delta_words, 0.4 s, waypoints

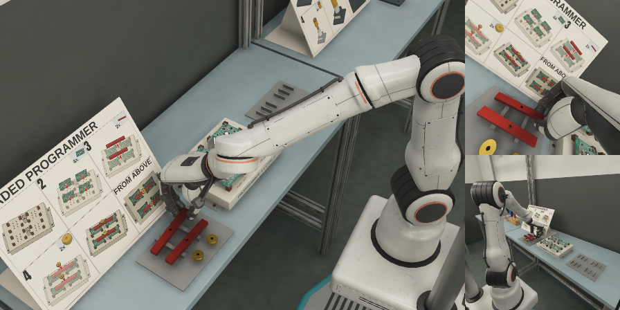R -119 1080 874, -1 100 1, -82 -1 57, 13, tips 21 49 176, 33 82 178, 9 84 177, -14 58 82, -30 58 74. Base. Camera 1121, 0 71 70, 100 0 0

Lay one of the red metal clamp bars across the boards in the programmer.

R right 9 up 29 away 26 tipaway 0 close 12t502515495i498492497m500494497r499502498l500501498 B500500500
